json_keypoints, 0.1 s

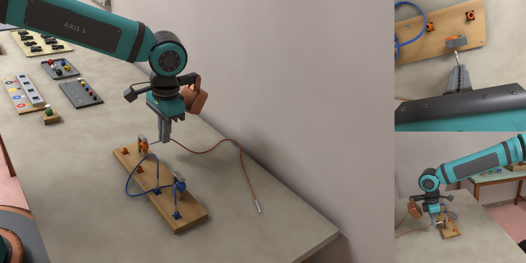R 594 19 61, 0 0 -100, -38 92 0, 4. Camera 485 -712 566, 22 81 -55, 97 -21 7
{"arm": {"points": [593.5, 19.3, 180.6, 598.7, 8.3, 60.7, 589.4, 30.5, 60.6]}}

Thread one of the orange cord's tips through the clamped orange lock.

{"arm": {"points": [586.1, 16.0, 180.5, 590.6, 6.7, 60.5, 582.8, 25.3, 60.5]}}
